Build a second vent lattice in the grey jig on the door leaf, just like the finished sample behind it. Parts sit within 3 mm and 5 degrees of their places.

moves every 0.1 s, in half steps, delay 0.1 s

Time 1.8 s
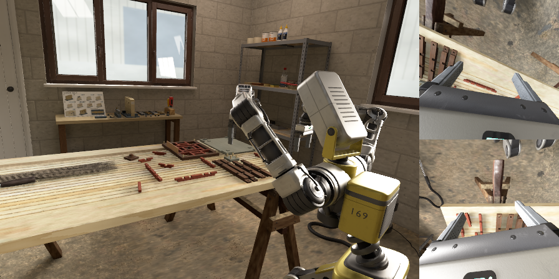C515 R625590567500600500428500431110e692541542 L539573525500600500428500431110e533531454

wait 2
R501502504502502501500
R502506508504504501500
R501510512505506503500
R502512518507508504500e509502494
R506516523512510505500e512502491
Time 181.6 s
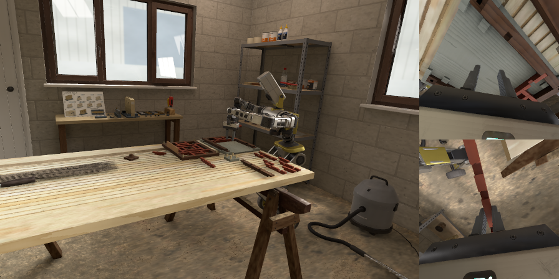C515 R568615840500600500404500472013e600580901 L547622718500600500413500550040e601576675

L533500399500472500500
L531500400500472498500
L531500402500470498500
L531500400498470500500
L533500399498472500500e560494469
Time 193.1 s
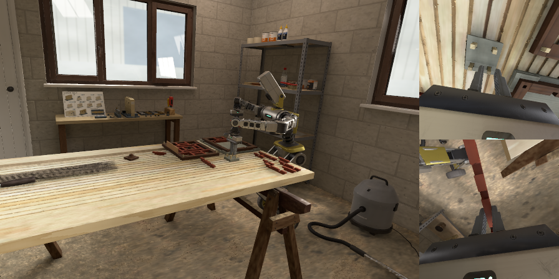C515 R568615839500600500404500472013e600579901 L548633665500600500448500586023e620581660

hold
hold
L500500500500500500476
hold
hold
hold
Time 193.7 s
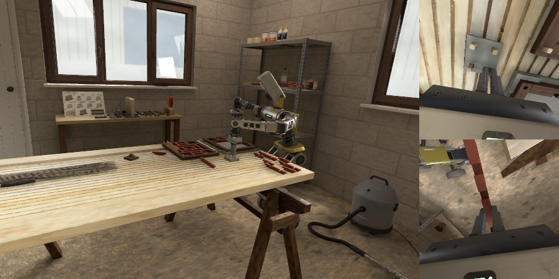C515 R568615840500600500404500472013e600579901 L548634665500600500448500586007e620581660

L500486500
L500462500
L499442515
L501432539
L502442567
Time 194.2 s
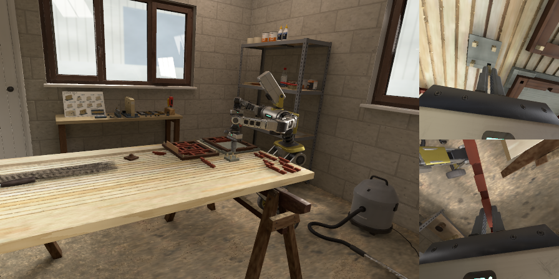C515 R568615840500600500404500472013e600579901 L548627666500600500448500586007e620578660

L504468590
L503490604
L504498608
L506500608
L506500606e467488527
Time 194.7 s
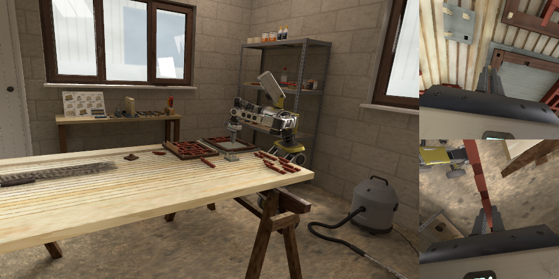C515 R568615840500600500404500472013e600579901 L548618690500600499448500586007e614575663

L504500608e459490535
L504500608e460494537
L504500608
L504500606
L504500608
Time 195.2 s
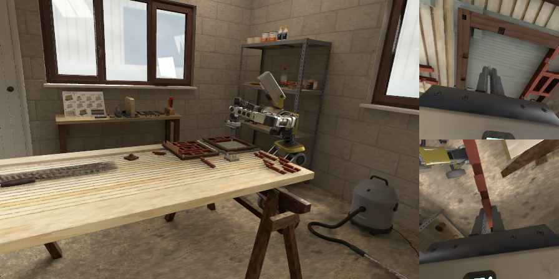C515 R568615840500600500404500472013e600580901 L549619720500600500448500586007e604573673

L504500608
L504500608
L504500606
L504500606
L504500608
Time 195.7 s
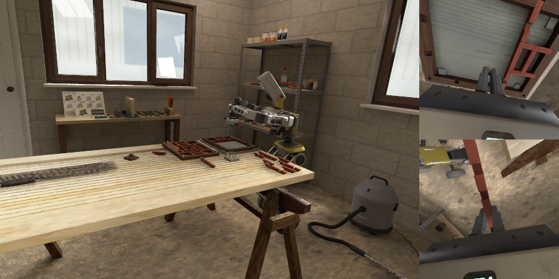C515 R568615840500600500404500472013e600580901 L550619752500600500448500586007e589572694

L504500608
L506504606
L506510606
L505516604
L504520590
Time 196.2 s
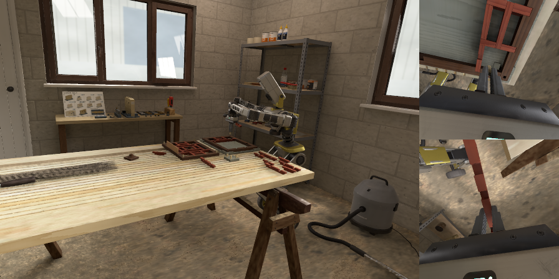C515 R568615840500600500404500472013e600580901 L551619778500600500448500586007e584571714

L501520564
L500514535
L501504514
L500500502
hold
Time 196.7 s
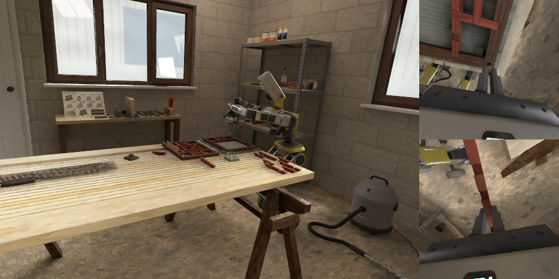C515 R568615840500600500404500472013e600580901 L552623793500600500448500586007e583573728

hold
L500500500
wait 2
L500508500
L502516500
L502518500
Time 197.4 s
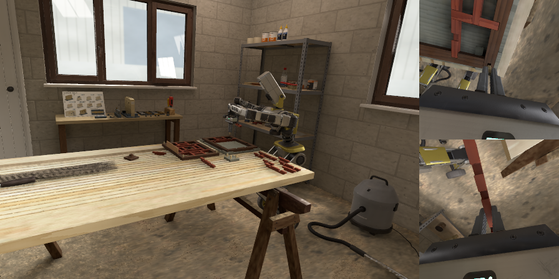C515 R568615840500600500404500472013e600580901 L552625793500600500448500586007e583573728

L500516498
L500514498
L500512500
L500508500
hold
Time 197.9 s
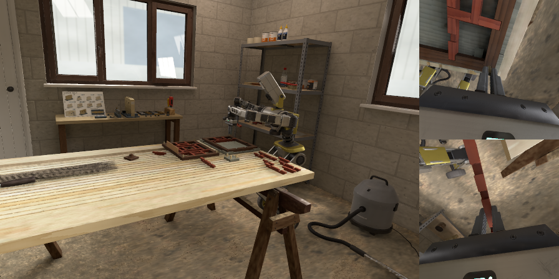C515 R568615840500600500404500472013e600580901 L552628793500600500448500586007e582575727

hold
L500508500
L500516500
L500518500
L500516500
hold
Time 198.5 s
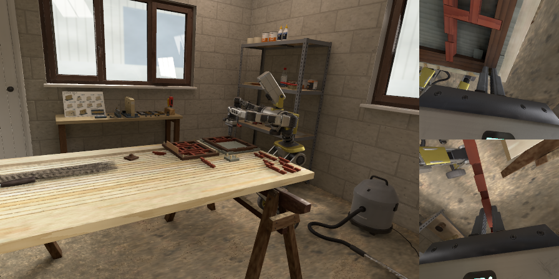C515 R568615840500600500404500472013e600580901 L552631793500600500448500586007e582577727

hold
hold
L500502500500500500523
hold
L500502500
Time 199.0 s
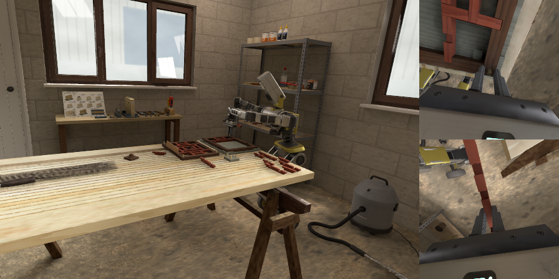C515 R568615840500600500404500472013e600580901 L552632793500600500448500586030e582577727

hold
L500488500
L500466500
L508450484500502500500
L520446458500504500500
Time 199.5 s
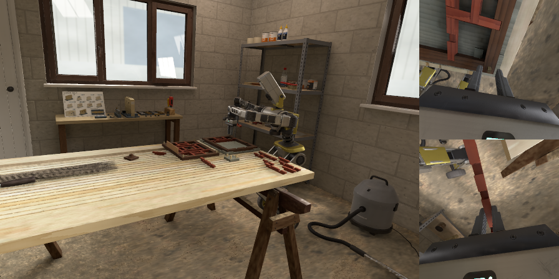C515 R568615840500600500404500472013e600580901 L552627792500600500449500586030e582575727

R499500486500504500500 L532458430500506500500
R497502464500512500500 L541476416500506498500
R492504436500520500500 L543492409500506498500
R490506410500528500500 L543498407500506498500
R489508396500534500500 L545502407500508498500
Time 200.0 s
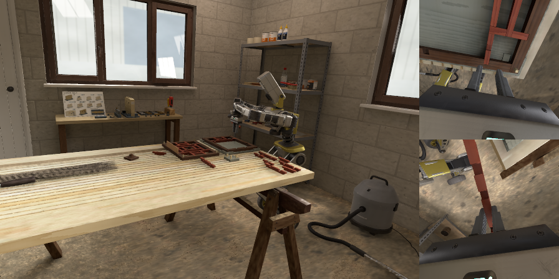C515 R567616830500600500401500483013e591579897 L562620772499600500453500588030e585571707

R488508392500536500500 L545502407500508498500
R490506391498536500500e407492408 L545500408500506500500
R490506391498536500500e420486402 L545500408500506500500
R488506392499536502500e430494400 L545502407500508498500
R488508392498536500500e441498395 L545502407500506498500
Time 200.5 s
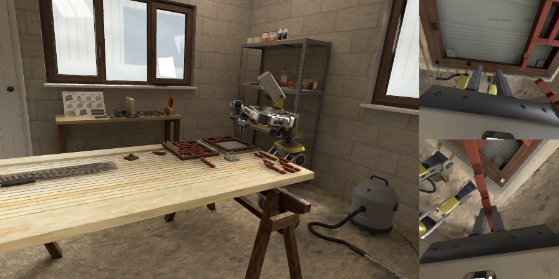C515 R564618800500600500401500516013e564578874 L574620747499600500459499591030e596572682

R488508392498534500500e453494392 L545500408500506498500
R488506392500534500500 L545500408500506498500
R488506392500536502500 L543500407498508499500
R488506392499536502500 L543502407498508499500
R488506392498536500500 L543500409500506500500
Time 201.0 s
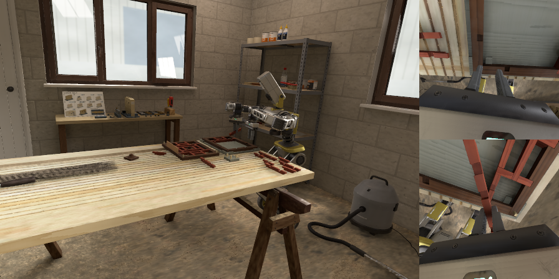C515 R561620771500600501412500547013e552577844 L586620722500600500465500594030e618575661

R488506392498536500500 L543500409500506500500
R488508392499536502500 L543500409500506498500
R486510394499534502500 L544500411500506498500
R486514394498534500500 L537500425500506500500
R486520394498536500500 L524500449
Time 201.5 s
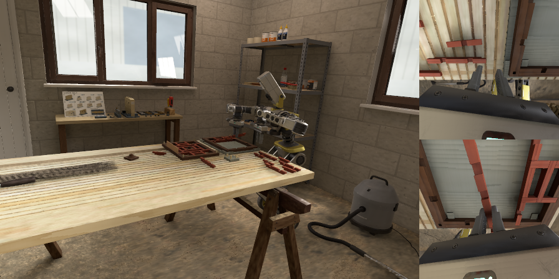C515 R558623741500600501432499573013e552576815 L598620698500600501470499596030e648578650

R488522410498530500500 L512500472
R490520436498522500500
R493512465498514500500
R495504487 L500500500
R497500497
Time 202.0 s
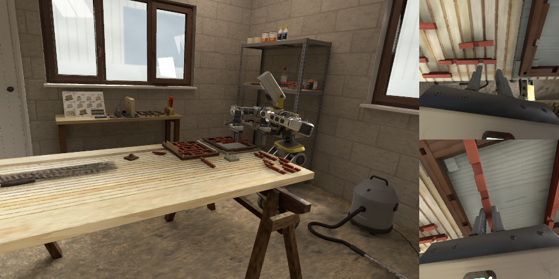C515 R557627723500600500449500586013e560578796 L601620693500600500471500596030e657579650

hold
hold
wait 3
R500512500500500502500
R498526500499500502500
R500530500
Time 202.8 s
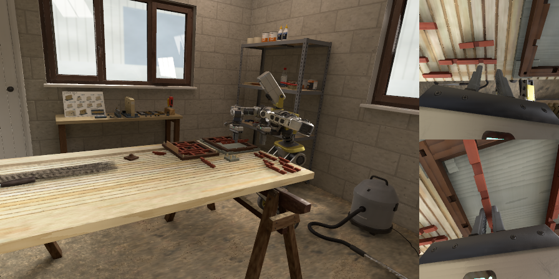C515 R556629723499600500449500586013e560578795 L601620693500600500471500596030e657579650

R500526502
R500520500
R500518500
R500516500
R500516500
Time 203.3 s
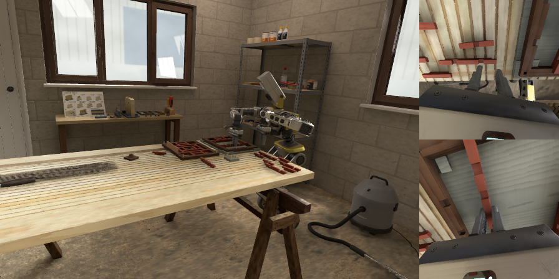C515 R556635723499600499449500586013e559581796 L601620693500600500471500596030e657579650

R500510500
hold
hold
R500502500500500500527
hold
hold
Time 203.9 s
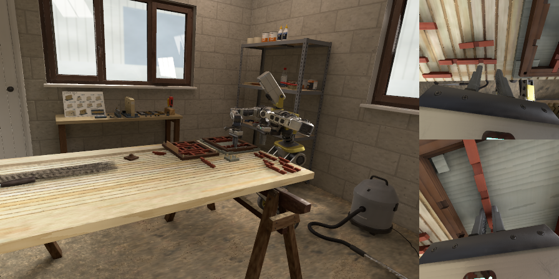C515 R556637723499600499449500586013e559582796 L601620693500600500471500596030e657579650

hold
R500486500 L506500490500508500500
R500462500 L516502471500520500500
R493440512 L528502448500534500500
R481428533 L540504426500546500500
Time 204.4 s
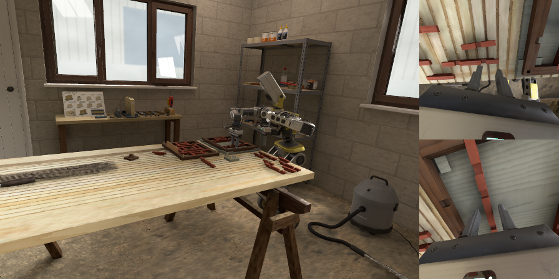C515 R556633723499600499449500586040e559581796 L602620690500600500478500598030e661580650

R469436557 L547504416498556500500
R460460578 L548504412498560500500
R455482592 L548504410500560498500
R451494594 L548504412500558498500e568506524
R451500594 L548506412500560500500e560508524
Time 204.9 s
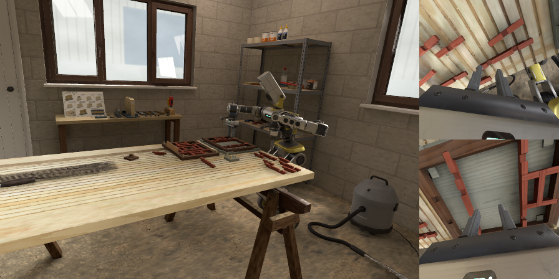C515 R547620740499600499449500586040e553574812 L614621668500600500527500596030e684580655

R451500594 L548508412498560500500e549506523
R451500594 L548514412498560500500e540502521
R451502594 L547518414500558500500e531502517
R449500595502500500500 L540520426500550500500e524500513
R449500595 L528518448498538499500e514500507
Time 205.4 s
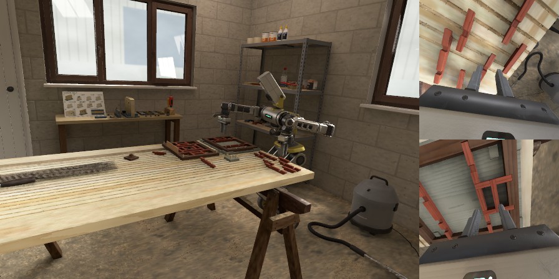C515 R534620766499600499449501586040e551576836 L628624644500600501573500568030e697582662

R451500594 L516512471498522499500e505500503
R453500594 L505504488e504500501
R460500580 L501500498500502500500e500500500
R470500555 Le500500500
R482502529
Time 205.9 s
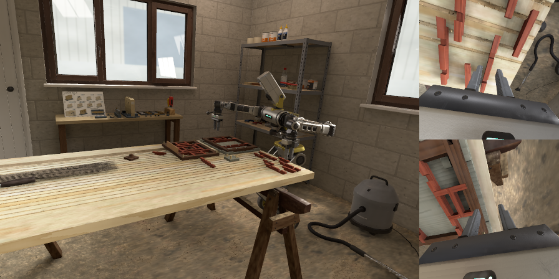C515 R521620790499600499449500586040e554577854 L632627637500600500585500553030e699581663

R495500512
hold
hold
hold
L508522490500502500500
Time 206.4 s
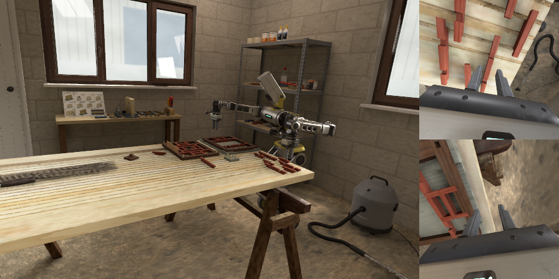C515 R519620794499600500449500586040e555577856 L632627637500600500585500553030e699581663

L514542480500504500500
R500500500 L512548483500504500500
L506542492
L501534498
L500524500
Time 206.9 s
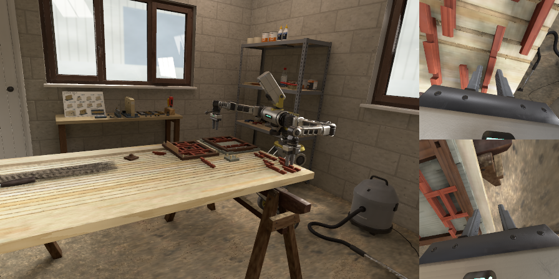C515 R519620794499600500449500586040e555577856 L634637634500600500586500551030e700581664

L500512500
hold
hold
L500500500500500500470
hold
hold
